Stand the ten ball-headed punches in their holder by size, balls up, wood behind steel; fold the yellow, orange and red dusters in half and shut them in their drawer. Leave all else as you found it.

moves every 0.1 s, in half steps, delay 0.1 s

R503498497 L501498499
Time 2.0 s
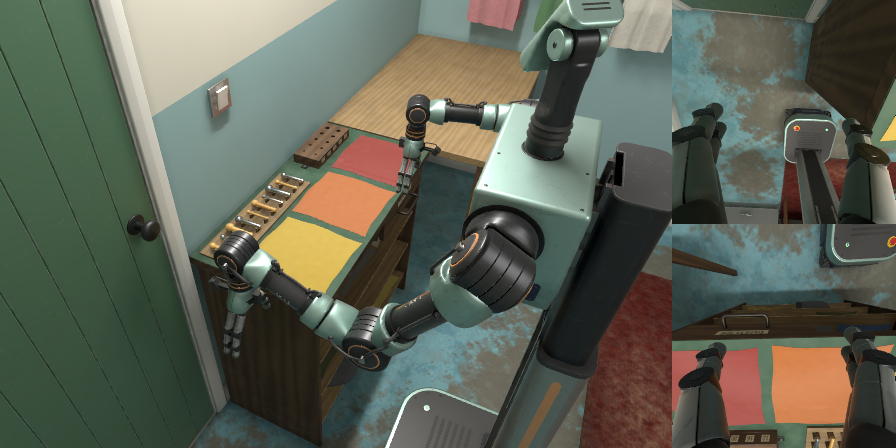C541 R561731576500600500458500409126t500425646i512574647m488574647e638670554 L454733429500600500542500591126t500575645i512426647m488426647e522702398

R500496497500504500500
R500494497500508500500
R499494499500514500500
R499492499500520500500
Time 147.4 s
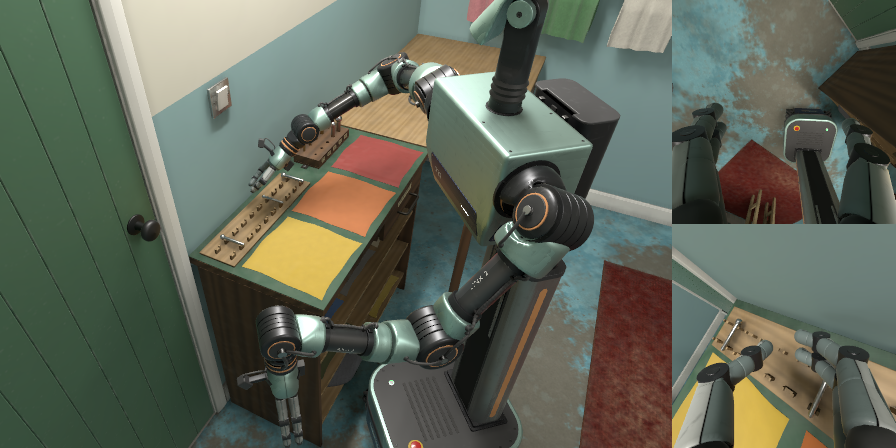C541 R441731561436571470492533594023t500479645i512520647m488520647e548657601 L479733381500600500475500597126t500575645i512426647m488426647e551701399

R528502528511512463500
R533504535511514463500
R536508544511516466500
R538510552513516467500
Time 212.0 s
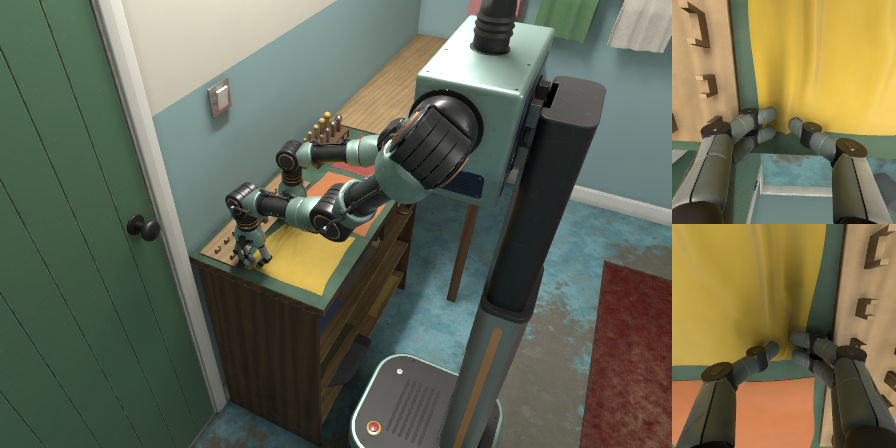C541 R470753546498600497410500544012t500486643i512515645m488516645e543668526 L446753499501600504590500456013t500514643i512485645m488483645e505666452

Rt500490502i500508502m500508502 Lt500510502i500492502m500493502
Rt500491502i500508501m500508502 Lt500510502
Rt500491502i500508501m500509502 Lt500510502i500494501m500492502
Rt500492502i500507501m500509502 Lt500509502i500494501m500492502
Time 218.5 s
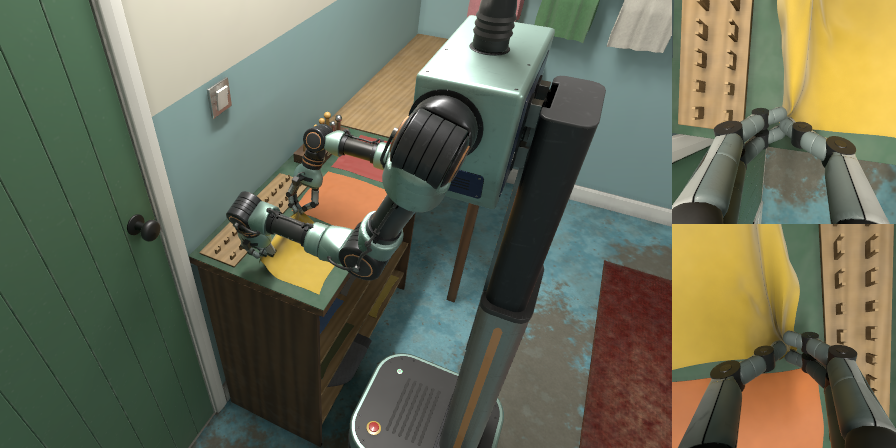C541 R475740544474595480413486548000t500494642i512507644m488508644e563679523 L452740497502593537591513461000t500504642i512495644m488495644e520679437

R520476491499502510500 L523476489511498503500
R523478491499502510500 L523478489510498504500
R521480493499502510500 L523480491509496506500
R521484493499504510500 L523482491509496506500
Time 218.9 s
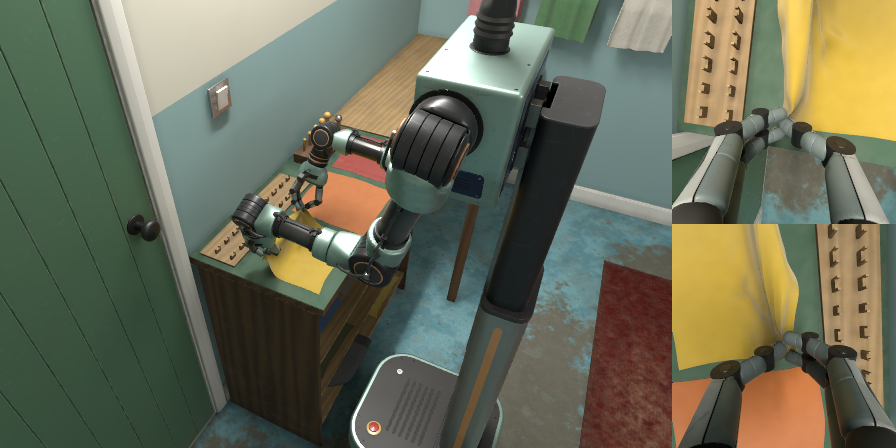C541 R478736542469593480415481549000t500494642i512507644m488508644e569681520 L455736495500590543591518463000t500504642i512495644m488495644e526681433

R520486491500504508500 L523484491507498504500
R523486491500502508500 L524486490507498504500
R523486491499502510500 L525486489507496504500
R523488491497502509500t500518490 L525488489509496506500m500515493
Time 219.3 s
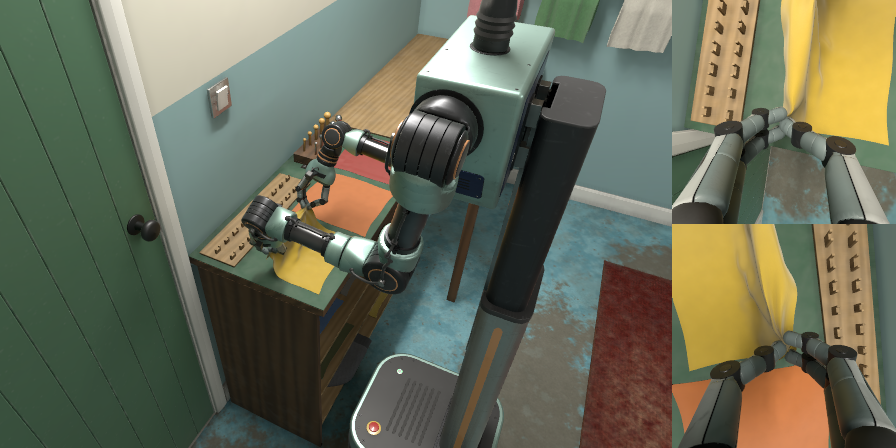C541 R482733541462591481417476551000t500494642i512507644m488508644e576683517 L459733493496588547591523466000t500504642i512495644m488495644e533683430

R524490490499504507500 L525490489509496506500
R524490490501504507500i500485493 L525492489507496504500
R524492490501502507500m500484493 L525494489509496503500t500483490
R524494490500502508500 L524494490510498504500i500515492
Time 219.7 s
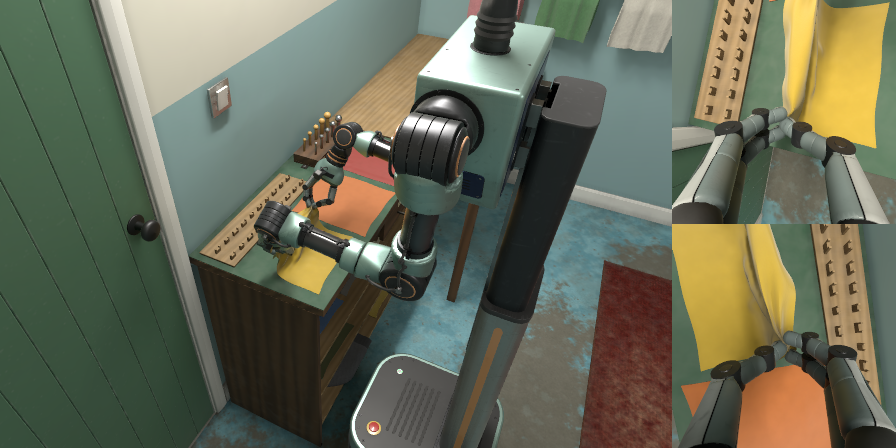C541 R486731539457588481420473553000t500494642i512507644m488508644e583683513 L464731492492585551591527470000t500504642i512495644m488495645e541684426

R524498490500504508500 L525496489510498504500
R524498490499504510500t500519489 L527498490510496504500m500515492
R524500490500502508500 L528500489509496503500
R524502490501502507500 L527502487509496503500
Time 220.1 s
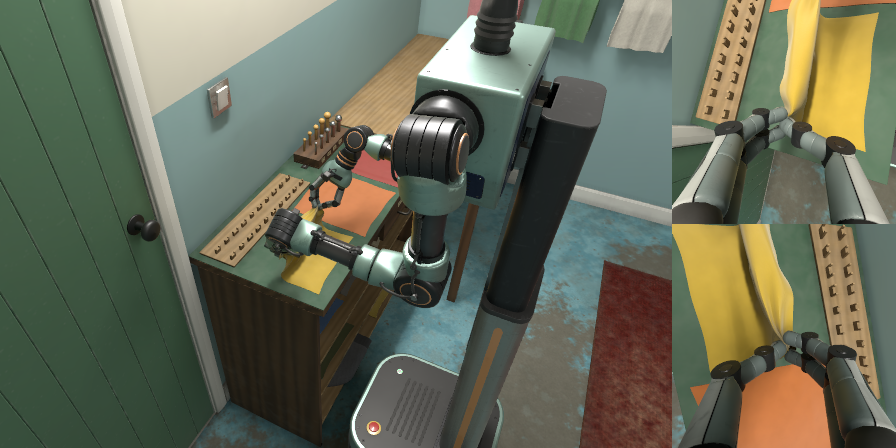C541 R491730537451585483423467555000t500494643i512507645m488507645e590684510 L469730489488581557591532474000t500504642i512496644m488495645e548684422

R521504490500504508500 L525504489507496504500
R521506490500504508500 L524506490506496506500
R523506491503504508500 L525506491506496506500
R523508491503504508500 L524508490506496506500
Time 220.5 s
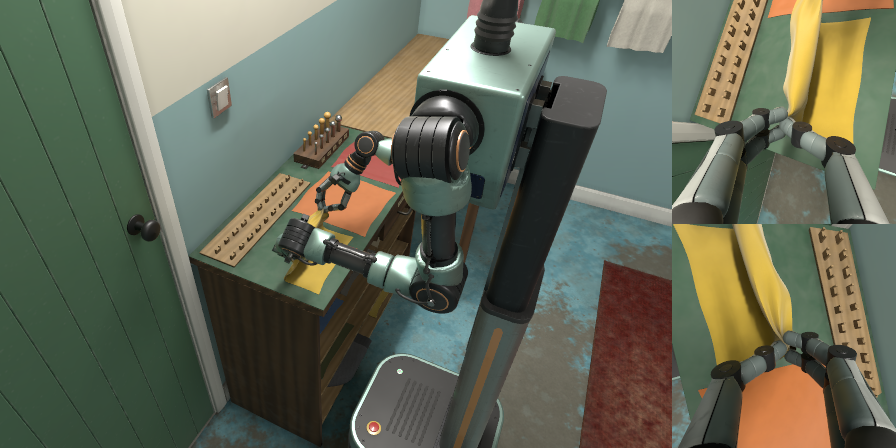C541 R495731535447583484426463556000t500494643i512507645m488507645e597683507 L473731487485578561591535478000t500504642i512496644m488495645e555683418

R523510491500504508500 L524510490507496504500i500514493
R523512491500502508500 L523512489507496504500
R521514490501502507500 L521514490507494504500
R520516491503504508500 L523516491509494506500
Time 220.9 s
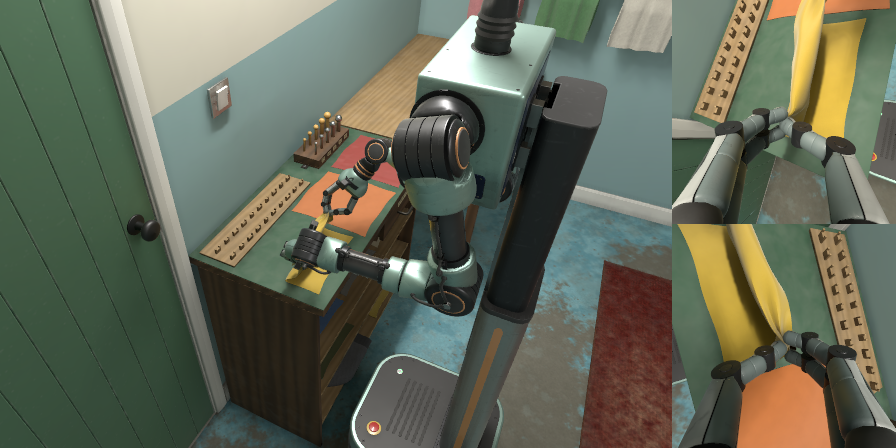C541 R499733533441580486430458558000t500494643i512507645m488508645e604682504 L478733485480574564591539483000t500504642i512496644m488495645e562681415

R517516491503504508500 L523518491506496506500
R518516493504504507500 L520518491504496507500
R517518491503504506500 L518518493506496506500i500514493
R516522493503504506500 L518520493507494504500
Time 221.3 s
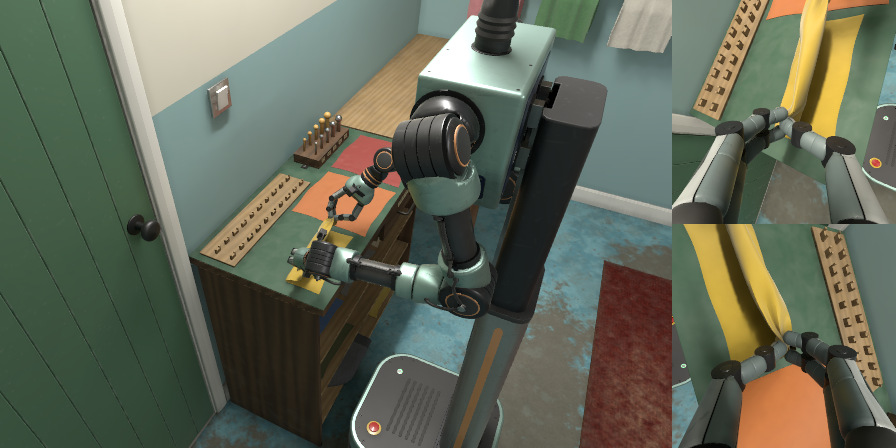C541 R503737532437577489434453558000t500494643i512507645m488508645e609680501 L482737484475571566589543488000t500504642i512496644m488496645e567679413

R514522494504504507500 L516520493504494504500
R514522494504504507500 L514522494503496506500
R513522493503502508500m500484492 L513522496506496506500
R511524494501502507500 L514524494506496506500
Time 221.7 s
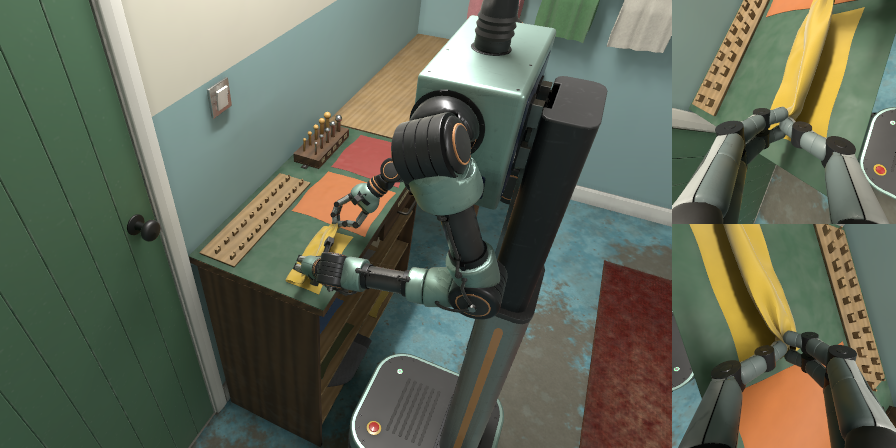C541 R505741531434574493437449559000t500494643i512507645m488508645e612678498 L485741483471568567589546492000t500504642i512496644m488496645e571678411

R510526496503504506500 L511526494506494506500
R508524497504504507500 L510526496503494506500t500482490
R507524496504504507500 L508524497503496506500
R508524497503504506500 L507524499503496506500
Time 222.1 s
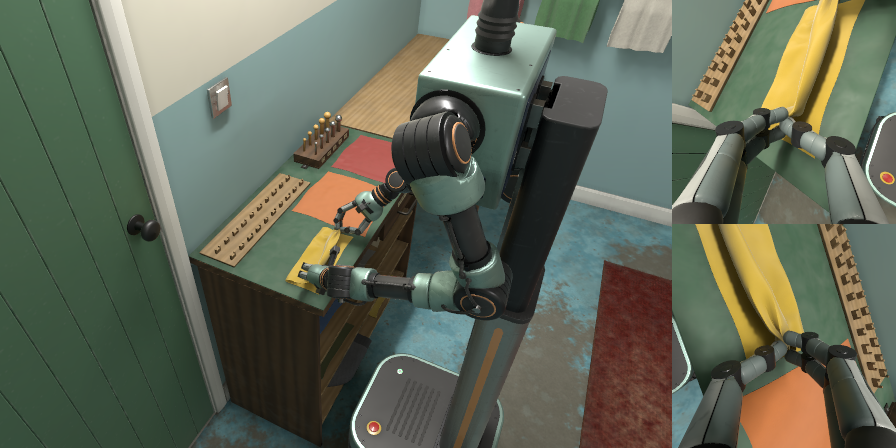C541 R507746530429571496441445559000t500494643i512507645m488508645e614677498 L487746482465564569587550498000t500504642i512497644m488496645e573677410

R504516499 L503516497i500514493m500516492
L501506499t500482489
hold
hold
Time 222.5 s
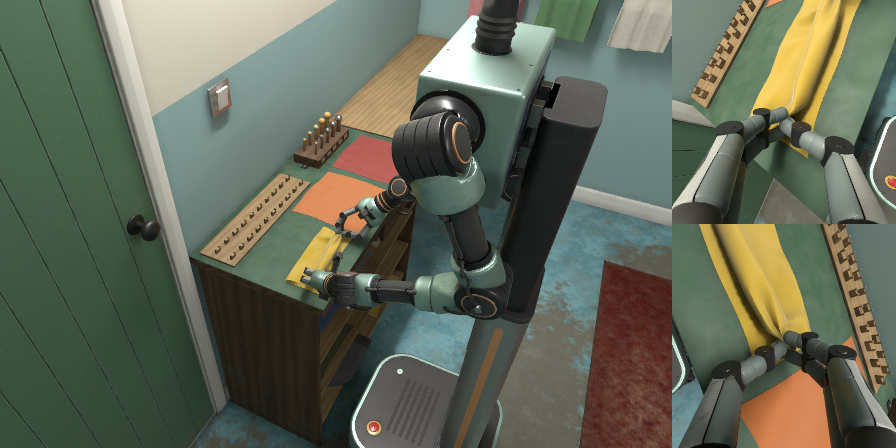C541 R508750530428569499444442560000t500495643i512507645m488508645e615677497 L488750481463562569585552500000t500503642i512496644m488495645e573677410

hold
hold
R500500500 L499500501
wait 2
Li500515493
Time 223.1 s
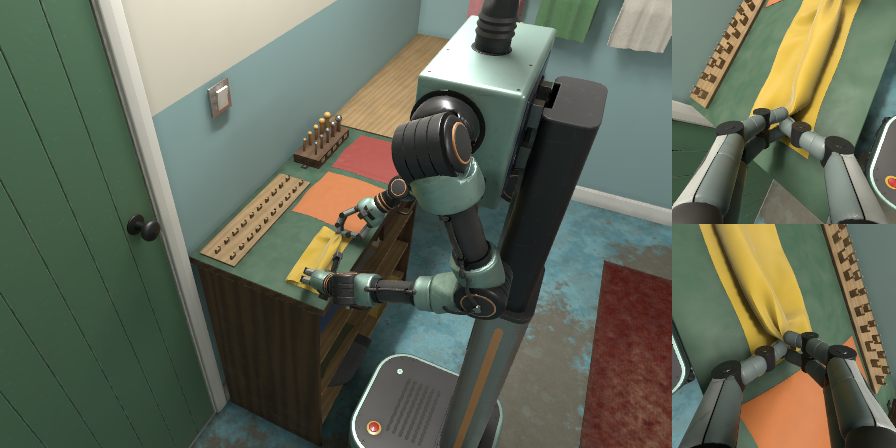C541 R508750530428569498444443559000t500495643i512507645m488508645e615677497 L488750481463562569586552500000t500503642i512496644m488496645e573677410

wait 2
Li500515492
hold
Lt500482489m500516492
hold
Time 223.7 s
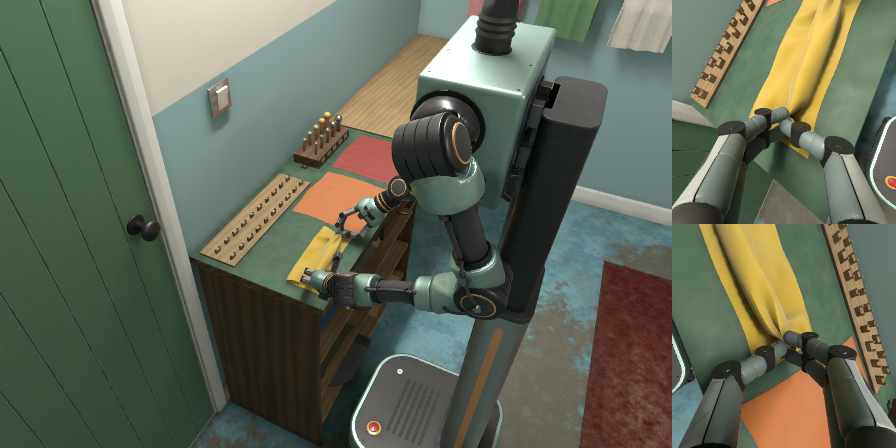C541 R508750530428569498444443559000t500495643i512507645m488508645e615677497 L488750481463562569586552500000t500503642i512497645m488496645e573677410

hold
R497492500 L499492501
R494486503500498497500 L494486503499502499500
R490476504497496494500 L490478504497504494500
R484470507496496493500 L483470506496506493500
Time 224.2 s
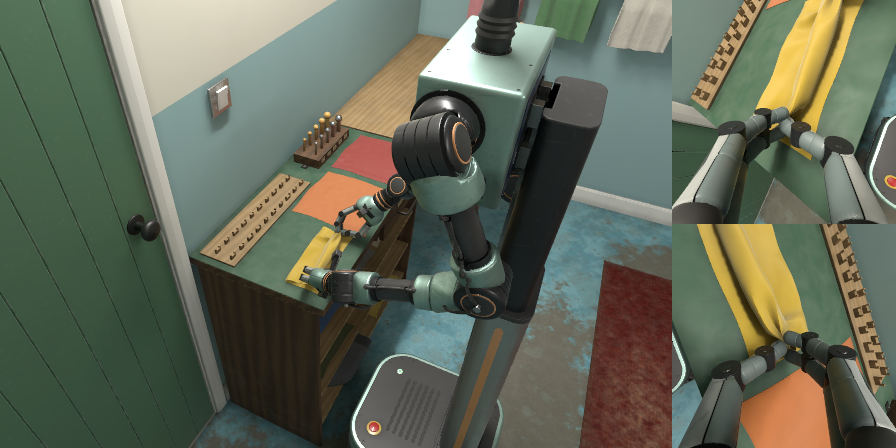C541 R507748530429570498442443559000t500495643i512507645m488508645e614677497 L487748482464563569586551499000t500503642i512497645m488496645e573677410

R479466510496494490500 L479464510494508492500
R475462511497494489500 L475462511491508492500
R473464513497494486500 L472464511491508492500
R470468513496494487500 L469468511491508492500
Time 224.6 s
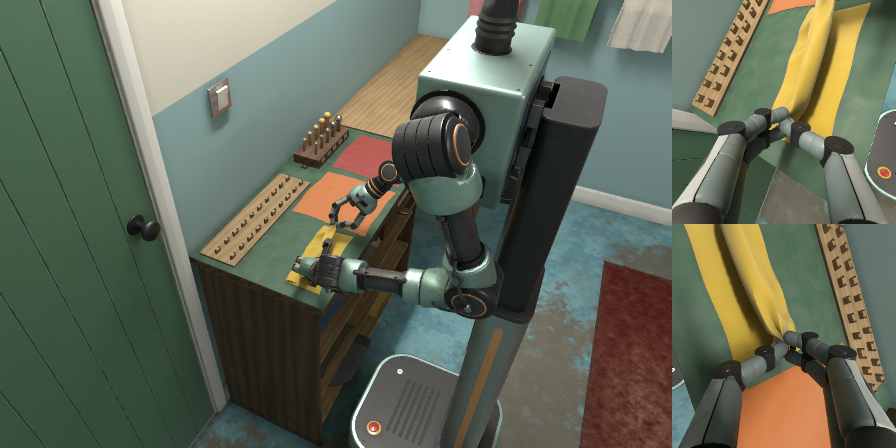C541 R504742532433574494437448558000t500495643i512507645m488508645e611679499 L484742484470567568588547493000t500503642i512497645m488496645e569678412

R468472516497494489500 L468474513490508493500
R469480514499494487500 L466482514490506493500
R465484516499496487500 L466484517490506493500
R462486516500496489500 L463486517490506493500
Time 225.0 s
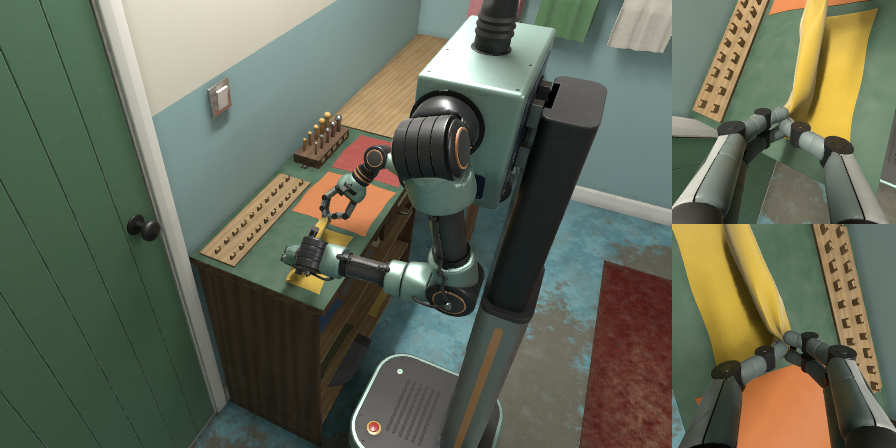C541 R497737535441580489430457556000t500495643i512507645m488507645e602682504 L476737487478574564590540485000t500503642i512497645m488496645e561681415

R461488517500496489500 L462488519490506493500
R461490517500496489500 L459488519491506494500
R463492517500496492500 L462492516493506496500
R470494513499496493500 L470494513494504497500
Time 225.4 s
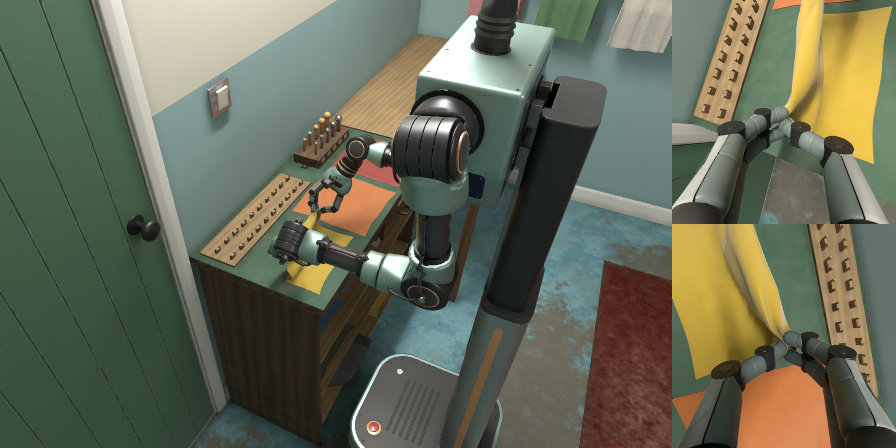C541 R488735539448585487425462555000t500495643i512507645m488507645e591683509 L468735491484579560591535478000t500503642i512497645m488496645e550683421

R479494510500498494500 L477496509494502497500
R486496506 L484496507496502499500m500516491
R496500501 L496500501
R507504496500500503500 L508502497500500503500
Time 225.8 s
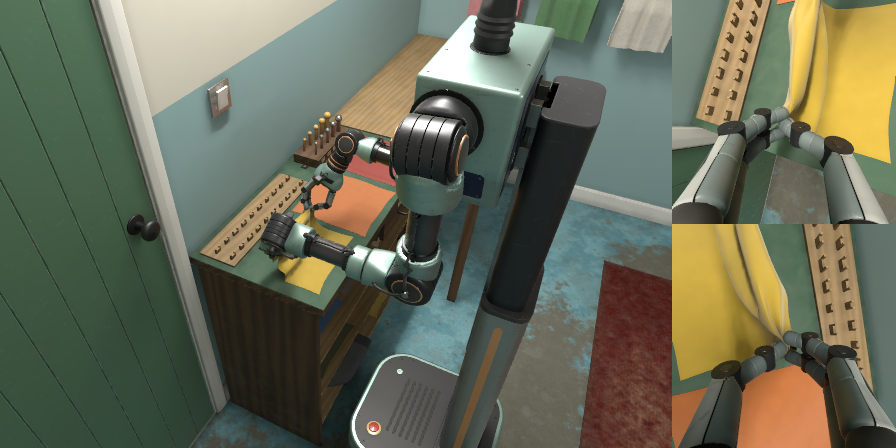C541 R484735541451586486423465554000t500495643i512507645m488507645e584683513 L463735493486581557591533475000t500503642i512497645m488496645e543684424

R517508494500502506500 L518506493503498503500
R523510491501502507500 L523510491504496504500
R527514490503502506500 L525516489506496506500
R527518487501502507500 L527518487504496507500
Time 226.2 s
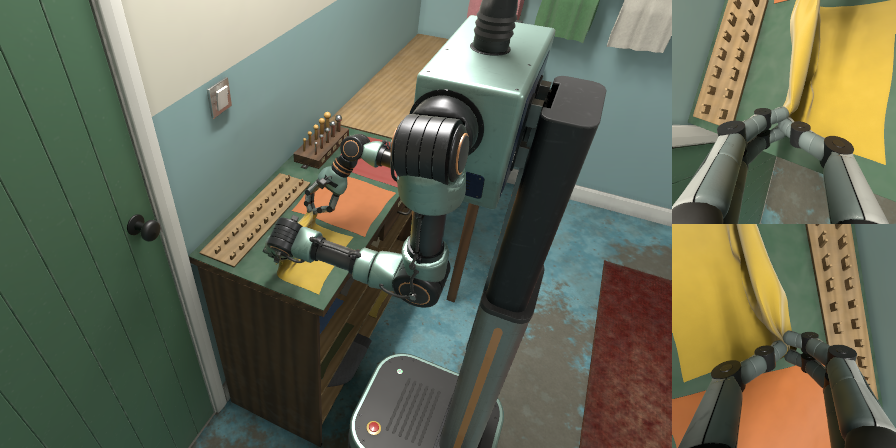C541 R487737539448585487425462554000t500495643i512507645m488507645e587684511 L467737491484580558591535478000t500502642i512497645m488496645e547684423

R528522486500504508500 L528522486506496506500
R530524487501504510500 L528522486509496506500
R528524489503504508500 L527524487506496506500
R527524487504502507500 L527526487504496507500
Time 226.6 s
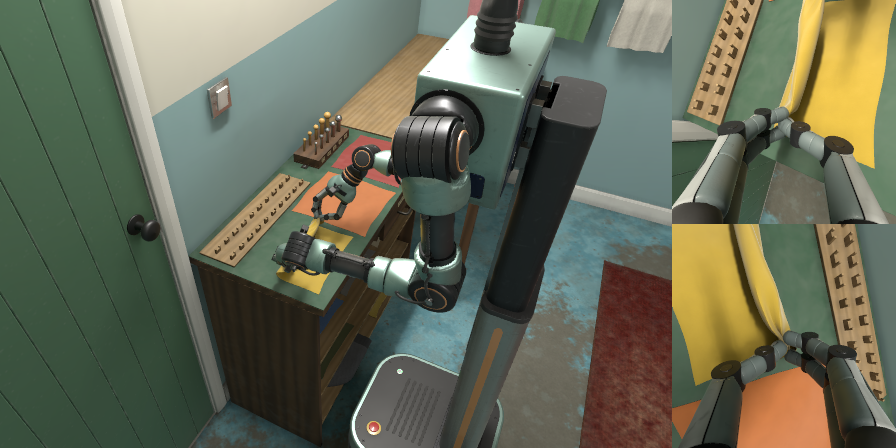C541 R492741537443582489429457556000t500495643i512507645m488507645e595683508 L472741489479576561590539482000t500502642i512497645m488496645e554683419

R524526487503502506500 L527526490506496506500
R524526490503504506500 L525526489507496504500
R523524491503504506500 L521524490504496504500
R518520490 L517522491
